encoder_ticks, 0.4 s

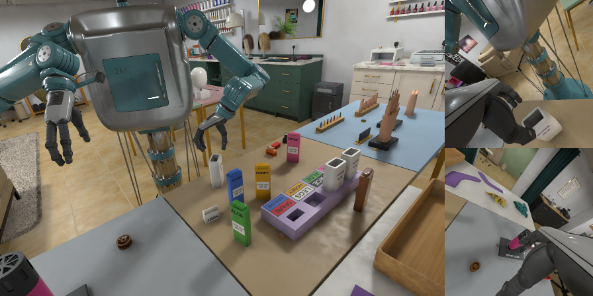R joints 62 30 -66 117 33 -97 70, 462 -97 1100, 0 0 -100, 100 0 0, 96, tips 15 -12 123, 21 106 124, 4 106 125. L joints 6 46 -17 114 82 -90 -77, 283 242 961, 0 0 -100, 32 95 0, 58, tips 15 -10 124, 21 -83 125, 4 -83 125. Torso joints 450. Base. Camera 1006 219 1316, -89 7 -45, 12 99 -10
2754,2392,1293,3381,2423,944,2847,96,15,-12,123,21,106,124,4,106,125,2120,2572,1850,3340,2978,1019,1176,58,15,-10,124,21,-83,125,4,-83,125,450,0,0,2048

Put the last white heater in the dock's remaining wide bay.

2753,2393,1293,3381,2423,944,2847,96,15,-12,123,21,106,124,4,106,125,2104,2545,1836,3287,2942,1042,1124,50,15,-14,124,21,-80,125,4,-82,125,450,0,0,2048
